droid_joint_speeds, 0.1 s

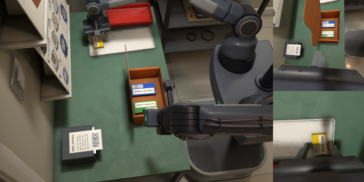R joints 8 63 0 39 -20 75 -100, 663 -312 20, 0 0 -100, 99 11 0, 62. L joints 27 18 34 86 -4 66 -90, 507 202 245, 21 -44 -87, -97 1 -24, 0. Torso joints 424. Base. Camera 620 555 1035, -8 -49 -87, -99 12 3

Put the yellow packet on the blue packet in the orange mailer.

[-0.01, 0.00, 0.00, 0.00, 0.00, 0.01, 0.01, 0.65, 0.00, 0.00, 0.00, 0.00, 0.00, 0.00, 0.00, 1.00, 0.000, 0.000, 0.000, 0.00]
